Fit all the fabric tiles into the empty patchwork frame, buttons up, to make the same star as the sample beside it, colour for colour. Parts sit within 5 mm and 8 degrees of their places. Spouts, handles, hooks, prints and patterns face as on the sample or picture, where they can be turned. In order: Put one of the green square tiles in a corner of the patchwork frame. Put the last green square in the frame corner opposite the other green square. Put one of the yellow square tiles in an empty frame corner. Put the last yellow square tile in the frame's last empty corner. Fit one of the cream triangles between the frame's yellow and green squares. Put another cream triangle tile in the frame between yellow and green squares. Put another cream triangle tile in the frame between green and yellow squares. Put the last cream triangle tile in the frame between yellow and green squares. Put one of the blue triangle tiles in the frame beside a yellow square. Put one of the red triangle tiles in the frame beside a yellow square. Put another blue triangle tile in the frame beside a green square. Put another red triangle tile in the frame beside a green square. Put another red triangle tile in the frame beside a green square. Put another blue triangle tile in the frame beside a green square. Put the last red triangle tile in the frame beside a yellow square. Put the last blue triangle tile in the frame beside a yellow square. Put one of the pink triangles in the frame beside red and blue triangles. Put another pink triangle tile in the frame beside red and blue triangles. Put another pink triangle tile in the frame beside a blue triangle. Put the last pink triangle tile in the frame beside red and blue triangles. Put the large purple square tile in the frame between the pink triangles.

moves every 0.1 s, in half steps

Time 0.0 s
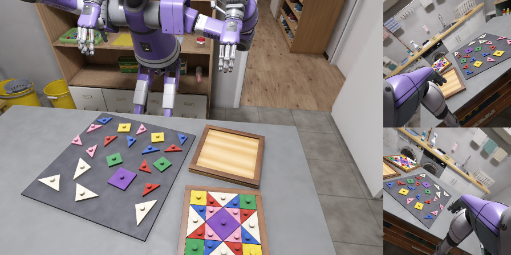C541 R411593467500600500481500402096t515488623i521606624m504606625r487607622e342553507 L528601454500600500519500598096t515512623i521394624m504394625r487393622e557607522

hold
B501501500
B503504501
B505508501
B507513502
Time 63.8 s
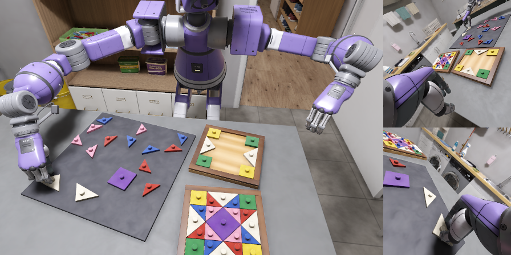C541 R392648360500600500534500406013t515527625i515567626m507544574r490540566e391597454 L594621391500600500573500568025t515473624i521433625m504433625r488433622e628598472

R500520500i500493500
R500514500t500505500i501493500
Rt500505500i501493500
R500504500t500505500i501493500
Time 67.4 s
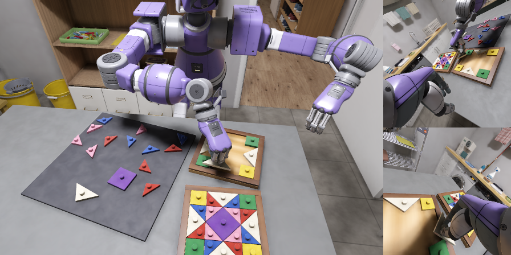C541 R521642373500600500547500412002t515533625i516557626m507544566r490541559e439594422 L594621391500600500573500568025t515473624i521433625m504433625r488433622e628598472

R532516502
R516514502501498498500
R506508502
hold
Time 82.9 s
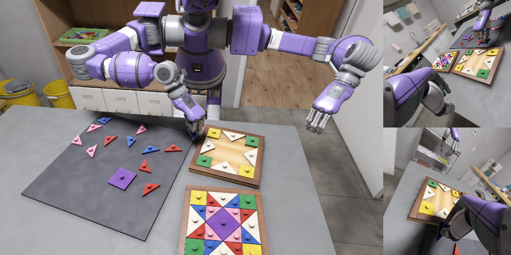C541 R501642406499600500579501438002t515533624i516558626m507544568r490540561e410594434 L594621391500600500573500568025t515473624i521433625m504433625r488433622e628598472

R578502486499488498500
R567506489500488500500
R550508491500490500500e545500477
R531512494500492500500
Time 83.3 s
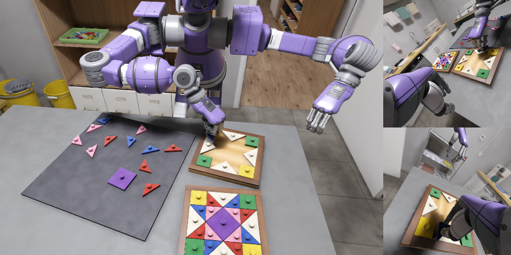C541 R518643403500600500584500446003t515533624i516558626m507544566r490541559e423595427 L594621391500600500573500568025t515473624i521433625m504433625r488433622e628598472

R515514498
R504510499
R500504500499500498500
R500500500
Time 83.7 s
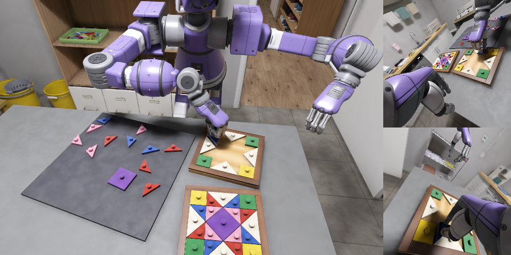C541 R520645403500600500585500448003t515533624i516558626m507544566r490541559e425596426 L594621391500600500573500568025t515473624i521433625m504433625r488433622e628598472

hold
hold
hold
R500506500
R500510500
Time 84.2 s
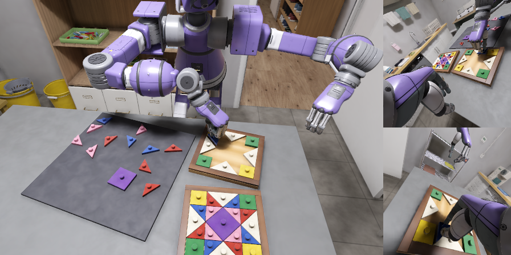C541 R520645403500600500585499448003t515533624i516558626m507544566r490541559e425597427 L594621391500600500573500568025t515473624i521433625m504433625r488433622e628598472

R500510500
R500510500
R500510500
R500508500
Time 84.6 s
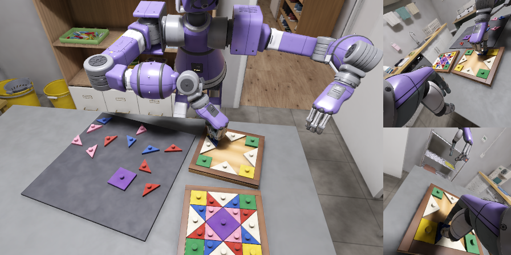C541 R520648403501600500585499448003t515533624i516558626m507544566r490541559e425598427 L594621391500600500573500568025t515473624i521433625m504433625r488433622e628598472

R497506503t502507498
R493506504
hold
R498500501
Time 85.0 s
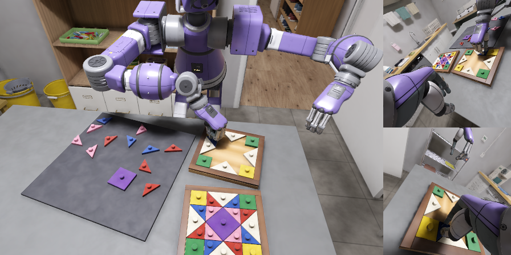C541 R519649403501600500585499448002t516534624i516558626m507544566r490541559e424599427 L594621391500600500573500568025t515473624i521433625m504433625r488433622e628598472

hold
hold
R502502501t500505499i501496499
R502502499501498498500t500502500i500498500
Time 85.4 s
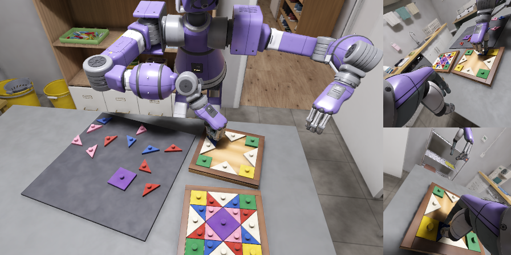C541 R519649403500600500585499448002t516534624i516558626m507544566r490541559e424599427 L594621391500600500573500568025t515473624i521433625m504433625r488433622e628598472

Rt500499500i500501500
Rt500499500i500501500
Rt500498500i500502500
Rt500498500i499503500
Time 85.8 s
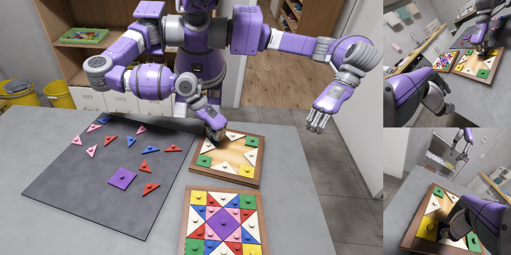C541 R520649403501600500586499448005t515532625i516560626m507544566r490541559e424599427 L594621391500600500573500568025t515473624i521433625m504433625r488433622e628598472

Rt500494500i499507500m500500501r500500501
R500498500t500495500m500500502r500499504
R498486499t500497500r500499505
R496472499m500500502r500499505
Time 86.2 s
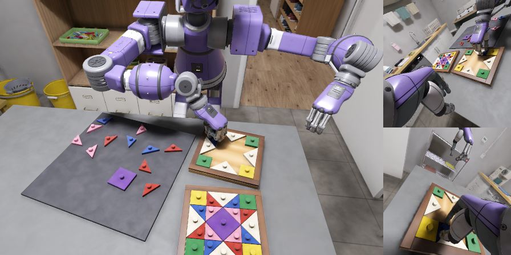C541 R520648403501600500586499448013t515527625i515566626m507544568r490541561e424599427 L594621391500600500573500568025t515473624i521433625m504433625r488433622e628598472

R482470497m500500502
R465476493499498502500m500500502r500500502
R445486489m500500502e457482522
R431496486i500500499m500500502
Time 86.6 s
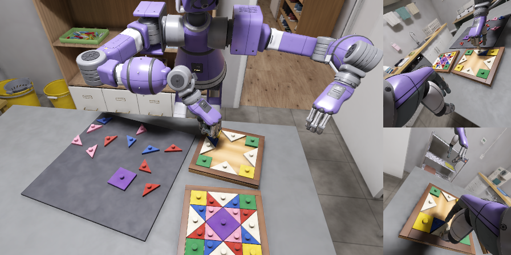C541 R512643402501600499586499449014t515527625i515567626m507544570r490540566e417595430 L594621391500600500573500568025t515473624i521433625m504433625r488433622e628598472

R418500482m499500502
R412500483m499500502
R415502484500498500500m500500502
R424506484m500500502
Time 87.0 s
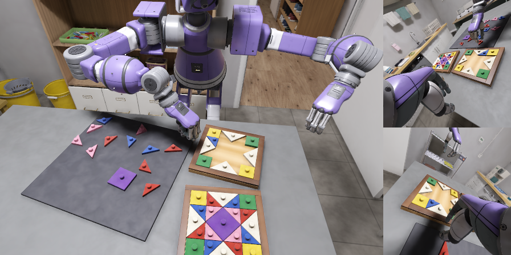C541 R494643398501600499586499450013t515527625i515567625m506544573r490540566e404595439 L594621391500600500573500568025t515473624i521433625m504433625r488433622e628598472

R438512485e466496532
R455518490501500502500e477498523
R472518495
R486516498
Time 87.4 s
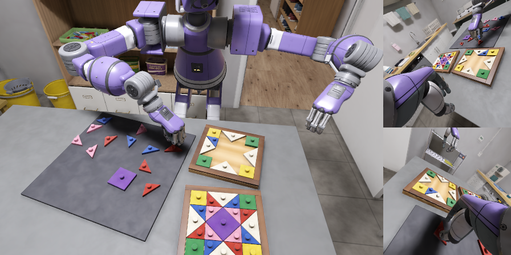C541 R484646396500600500587500450014t515527625i515567625m506544574r490540566e398595445 L594621391500600500573500568025t515473624i521433625m504433625r488433622e628598473

R494510498
hold
R500500500
hold
R500502500t500503500i500498500
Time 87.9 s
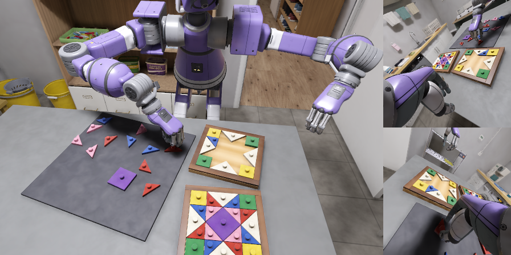C541 R483647395500600500587500450013t515527625i515567625m506544574r490540566e398596446 L594621391500600500573500568025t515473624i521433625m504433625r488433622e628598472

R500510500t500506500i500496500
R500520500500498500500
R500520500t500505500i500496500
R500514500t499505500i500496500
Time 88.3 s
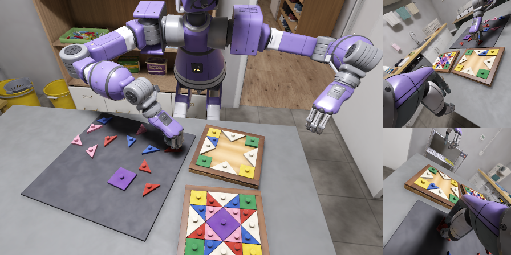C541 R483650395500600500587500451006t515533625i515563625m506544574r490540566e398598446 L594621391500600500573500568025t515473624i521433625m504433625r488433622e628598472

Rt499505500i500496500
R500502500t500501500i501496500
Rt500500499i501495500
Rt500503499i500499500
Rt500509498i500496499m500500499r500500499
